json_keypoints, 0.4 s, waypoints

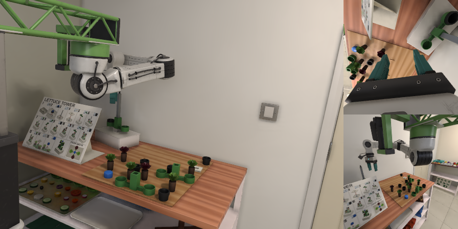R 728 181 302, 1 -1 -100, 88 48 0, 61. Base. Camera -458 -707 570, 89 40 -21, 43 -90 10
{"arm": {"points": [726.3, 183.2, 421.7, 692.3, 162.0, 301.6, 763.3, 200.9, 301.9]}, "base": [0.0, 0.0, 0.000]}

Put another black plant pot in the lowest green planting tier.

{"arm": {"points": [669.7, 44.9, 387.0, 632.4, 27.7, 267.2, 698.1, 75.1, 267.3]}, "base": [0.1, 0.0, 0.000]}
